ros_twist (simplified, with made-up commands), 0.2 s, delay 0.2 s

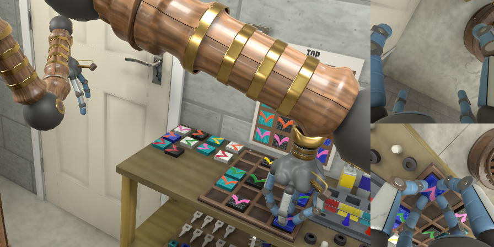R 526 -491 848, 0 0 -100, -13 99 0, 31, tips 0 -26 178, 27 -1 179, 0 25 179, -27 0 179. L 519 434 854, 0 0 -100, 0 -100 0, 195, tips 0 110 179, 110 0 179, 0 -110 179, -110 0 179. Base. Camera -280 -710 1461, 73 52 -44, 61 -78 10

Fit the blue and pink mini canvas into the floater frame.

right_twist: {linear: {x: 0.000, y: 0.000, z: -0.019}, angular: {x: 0.00, y: 0.00, z: 0.00}}
right_gripper: {position: 0.017}
right_thumb: {thumb_x: 0.000, thumb_y: 0.000, thumb_z: 0.000}
right_index: {index_x: 0.000, index_y: 0.000, index_z: 0.000}
right_middle: {middle_x: 0.000, middle_y: 0.000, middle_z: 0.000}
right_ring: {ring_x: 0.000, ring_y: 0.000, ring_z: 0.000}
left_twist: {linear: {x: 0.000, y: 0.000, z: 0.000}, angular: {x: 0.00, y: 0.00, z: 0.00}}
left_gripper: {position: 0.195}
left_thumb: {thumb_x: 0.000, thumb_y: 0.000, thumb_z: 0.000}
left_index: {index_x: 0.000, index_y: 0.000, index_z: 0.000}
left_middle: {middle_x: 0.000, middle_y: 0.000, middle_z: 0.000}
left_ring: {ring_x: 0.000, ring_y: 0.000, ring_z: 0.000}
cmd_vel: {linear: {x: 0.000, y: 0.000}, angular: {z: 0.00}}
